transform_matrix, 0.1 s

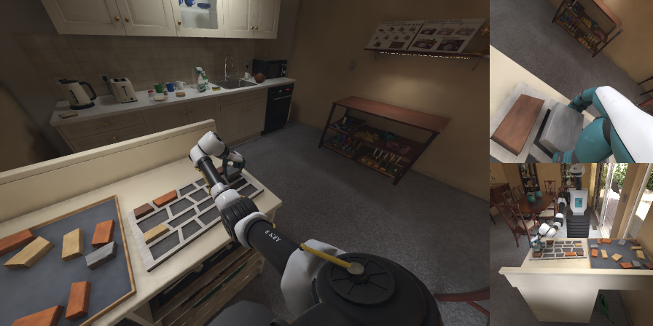R 593 -397 943, -1 1 -100, -3 -100 -1, 67, tips 15 6 124, 24 86 126, 7 88 125, -10 43 56, -22 42 51. Base. Head -38 36. Camera 80 -58 1463, 62 -50 -61, -61 -79 2
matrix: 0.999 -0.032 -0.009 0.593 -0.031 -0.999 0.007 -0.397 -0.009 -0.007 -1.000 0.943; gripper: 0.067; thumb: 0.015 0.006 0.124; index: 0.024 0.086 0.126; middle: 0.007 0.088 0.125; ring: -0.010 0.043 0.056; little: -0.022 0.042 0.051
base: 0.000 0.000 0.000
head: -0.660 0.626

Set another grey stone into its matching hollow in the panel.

matrix: 0.999 -0.031 -0.008 0.592 -0.031 -0.999 0.007 -0.396 -0.008 -0.007 -1.000 0.929; gripper: 0.051; thumb: 0.018 0.046 0.117; index: 0.023 0.068 0.124; middle: 0.006 0.066 0.121; little: -0.021 0.042 0.051
head: -0.658 0.626
